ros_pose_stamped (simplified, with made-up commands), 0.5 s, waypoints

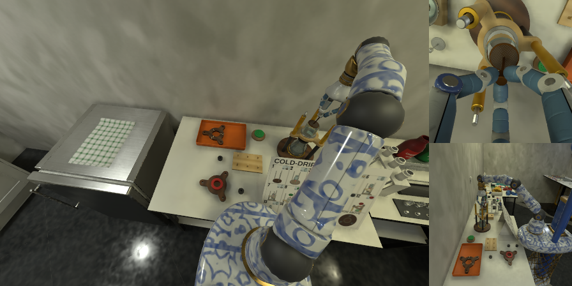R 584 -225 303, 0 3 -100, 30 95 3, 7, tips 0 -11 146, 11 6 146, -10 6 145. Base. Head 8 53. Camera 15 161 775, 59 8 -80, 14 -99 0
pose: {position: {x: 0.5844, y: -0.2252, z: 0.3028}, orientation: {x: -0.151, y: -0.988, z: -0.014, w: 0.001}}
gripper: {position: 0.0070}
thumb: {thumb_x: 0.0000, thumb_y: -0.0106, thumb_z: 0.1457}
index: {index_x: 0.0109, index_y: 0.0062, index_z: 0.1459}
middle: {middle_x: -0.0098, middle_y: 0.0059, middle_z: 0.1455}
base: {forward: 0.0000, left: 0.0000, turn_left: 0.000}
head: {pan: 0.140, tilt: 0.927}

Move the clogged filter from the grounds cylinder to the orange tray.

pose: {position: {x: 0.5831, y: -0.2229, z: 0.3050}, orientation: {x: -0.151, y: -0.988, z: -0.001, w: -0.002}}
gripper: {position: 0.0000}
thumb: {thumb_x: 0.0010, thumb_y: 0.0024, thumb_z: 0.1387}
index: {index_x: -0.0081, index_y: -0.0058, index_z: 0.1330}
middle: {middle_x: 0.0072, middle_y: -0.0030, middle_z: 0.1355}
